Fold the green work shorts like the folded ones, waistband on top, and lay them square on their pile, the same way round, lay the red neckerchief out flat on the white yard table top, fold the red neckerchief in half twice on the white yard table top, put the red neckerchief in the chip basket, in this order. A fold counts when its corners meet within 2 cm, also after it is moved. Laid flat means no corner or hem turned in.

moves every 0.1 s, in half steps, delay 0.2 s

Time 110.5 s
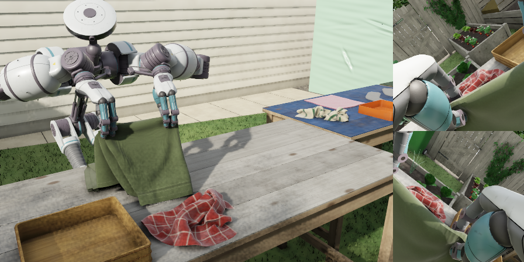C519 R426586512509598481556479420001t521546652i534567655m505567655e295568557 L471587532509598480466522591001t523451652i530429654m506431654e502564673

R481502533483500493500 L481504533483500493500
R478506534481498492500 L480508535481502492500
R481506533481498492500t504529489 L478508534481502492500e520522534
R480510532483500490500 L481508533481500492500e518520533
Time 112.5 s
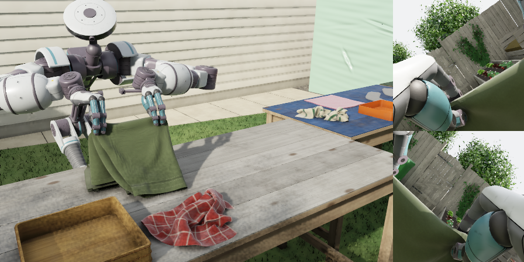C519 R416591529525580446550442436001t519546653i526569655m504567655e274576565 L461592549524580445473559576001t523451652i530429654m506431654e512580692

hold
hold
hold
hold
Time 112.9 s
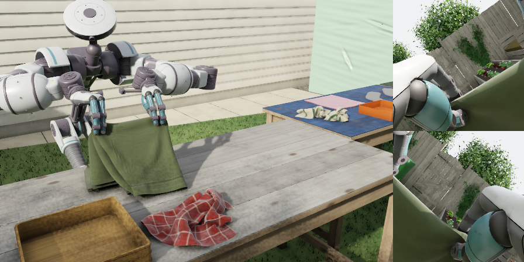C519 R416591529525581446550442436001t519546653i526569655m504567655e274576565 L461592549524580446473559576001t523451652i530429654m506431654e512580692

hold
hold
hold
hold
hold
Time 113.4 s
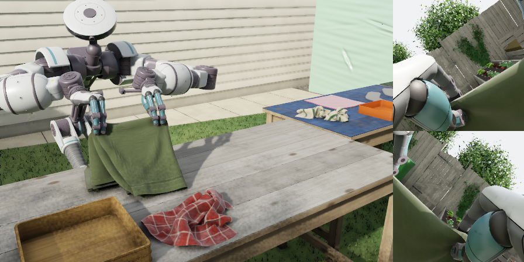C519 R416591529525581446550442436001t519546653i526569655m504567655e274576565 L461592549524580446473559576001t523451652i530429654m506431654e512580692

R499500502 L499500502
R499508502496500499500 L500508503495500497500
R498520503491500496500 L499518504489500495500
R497532505485500494500 L498532506486498492500e501538513
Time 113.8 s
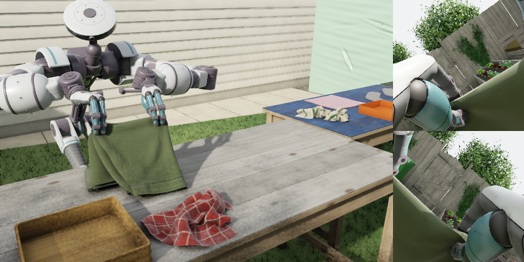C519 R416591529525580446550441436001t519546653i526569655m504567655e274576565 L461592549524580445473560576001t523451652i530429654m506431654e512580692

R496540509481500492500 L496538509481498492500e500546517
R492542514480500491500 L494544513481500492500e497550518
R492542519481500492500 L493544517483500490500
R491538520485500494500 L492538521486500492500
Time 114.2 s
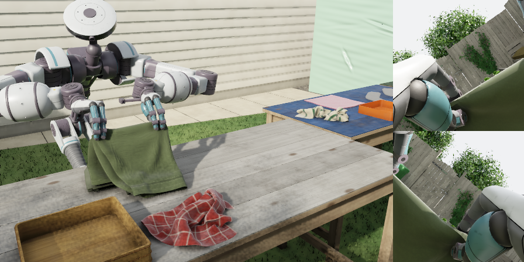C519 R416597530529573438547433442001t519546653i526569655m504567655e272579566 L461598550528573437476569569000t523451652i530429654m506431654e512587694

R490534525489500495500 L490534525489500495500
R488532528492500497500 L489532526491500496500
R486532530492500497500e494510505 L488530528491500496500e499530522
R488530531492500497500 L489530529492500497500
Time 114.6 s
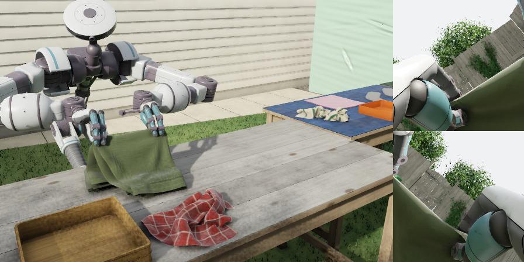C519 R414604534532565431544426449001t519546653i526569655m504567655e270584568 L459605554531565431479576562000t523451652i530429654m506431654e511597698

R488528531492500497500 L488530531492500497500
R488528531492500497500 L488530531493500495500
R486528530492500497500 L486530530493500495500
R486530530495500497500 L486528530492500497500e498524520
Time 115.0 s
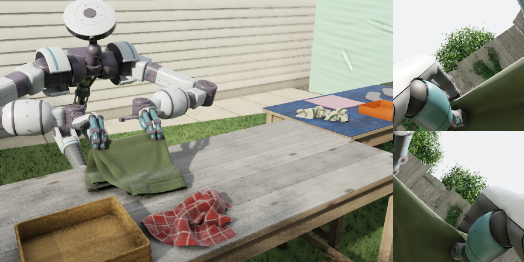C519 R411610540533561428542422454001t519546653i526569655m504567655e268587569 L457611560533561427481579558000t523451652i530429654m506431654e511603703

R486528530495500497500 L488530531494500498500
R488526531492500497500 L488526531494500498500
R487526532492502497500 L488526531495500497500
R489524529494502498500 L488524528493500495500
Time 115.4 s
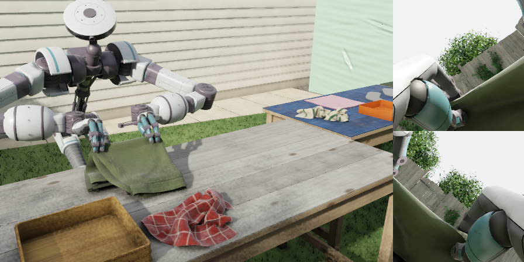C519 R409615546535557426540419457001t519546653i526569655m504567655e267590570 L454616566534557425483582554000t523451652i530429654m506431654e511608708

R490520525496500499500 L489520526e497518518
R492514519496500499500 L491516520497498498500e499510509
R492510514 L495510514
R495506507 L497506508498500499500
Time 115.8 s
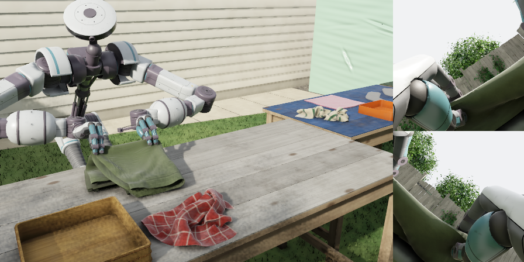C519 R407620552535553423539417460001t519546653i526569655m504567655e267594571 L452620572535553423485585551000t523451652i530429654m506431654e510614712

L500502503
hold
hold
hold
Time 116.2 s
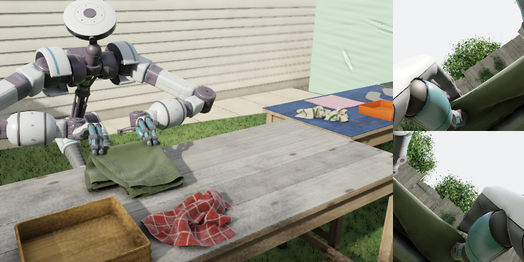C519 R406621553535553423539417461001t519546653i526569655m504567655e267595572 L451622573535552422485585550000t523451652i530429654m506431654e510614713

hold
R498502506498500499500 L498502503
R496506509 L496504509
R494510515e500502500 L492508514499500502500
R492512519498500499500e500502500 L493510517497500500500
R492512521 L492512519
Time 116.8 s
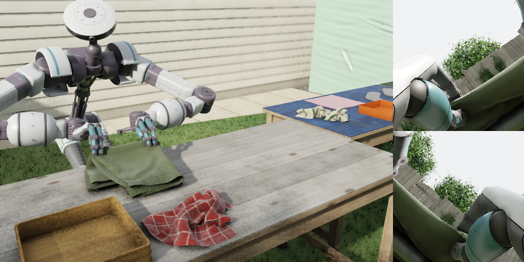C519 R405622554535552422539416461001t519546653i526569655m504567655e267596572 L451622574535552422485585550000t523451652i530429654m506431654e510615713

R492516519497500498500 L492516519498500499500
R493516517 L491516516498500499500
R494518515 L492518514
R495516514498500499500 L494516513497500500500
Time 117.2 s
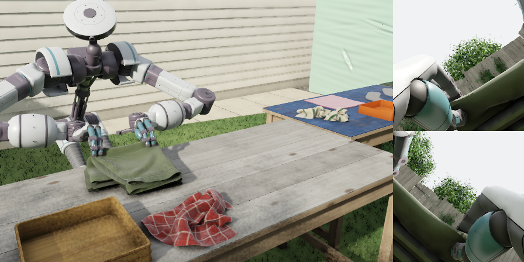C519 R404624558536550421538415463001t519546653i526569655m504567655e267597572 L449625578535551421485586549000t523451652i530429654m506431654e509617716

R496516512 L496516512e497508508
R496512509498500499500 L499514509498500499500e499504504
R498508506 L499508504e499502502
R499506502 L499508502e497504500
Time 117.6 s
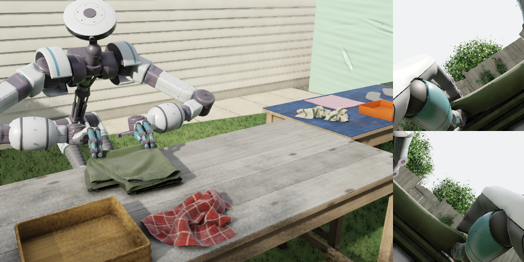C519 R403627560536549421537415464002t519546653i526569655m504567655e267599573 L448628580535550421485587548001t523451652i530429654m506431654e508620718

R500502500
hold
hold
hold
